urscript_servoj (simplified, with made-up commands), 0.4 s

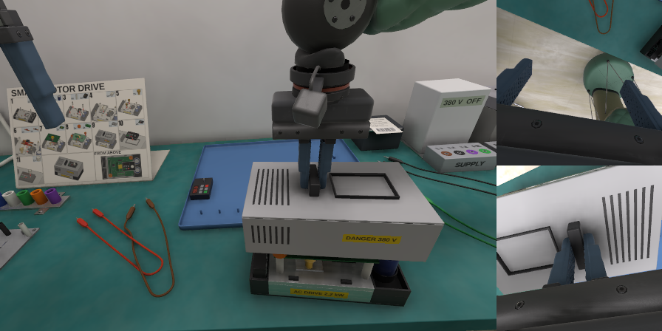R joints 128 20 -103 114 -56 77 103, 549 105 1043, 0 0 -100, 28 96 0, 13. L joints 2 123 22 116 130 -94 33, 532 445 1183, 0 0 -100, 0 -100 0, 110. Torso joints 475. Camera 278 228 1251, 84 -10 -53, -16 -98 -7
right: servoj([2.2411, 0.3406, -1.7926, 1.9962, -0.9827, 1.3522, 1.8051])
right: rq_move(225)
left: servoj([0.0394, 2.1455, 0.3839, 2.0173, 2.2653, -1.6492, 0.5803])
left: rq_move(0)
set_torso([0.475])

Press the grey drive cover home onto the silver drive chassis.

right: servoj([2.2269, 0.3373, -1.8055, 2.0104, -1.0037, 1.3340, 1.8170])
right: rq_move(255)
